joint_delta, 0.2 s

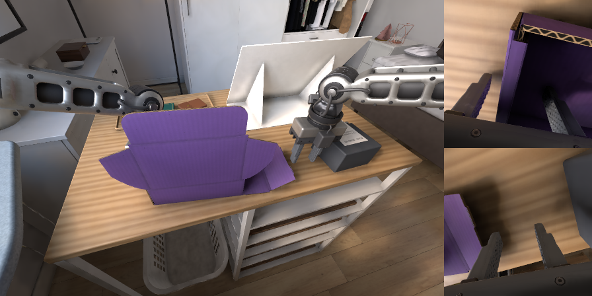R joints 105 57 -118 102 -84 71 42, 441 -284 860, 0 4 -100, -1 -100 -4, 44. L joints 103 20 -124 86 -64 70 53, 436 104 837, -20 3 -98, -3 -100 -2, 69. Torso joints 362. Base. Head -8 44. Camera 119 -11 1239, 71 -10 -69, -14 -99 0

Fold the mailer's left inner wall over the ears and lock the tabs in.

R500497501496502501498500 L488486491487495500506501 T499 B500500500 E500500
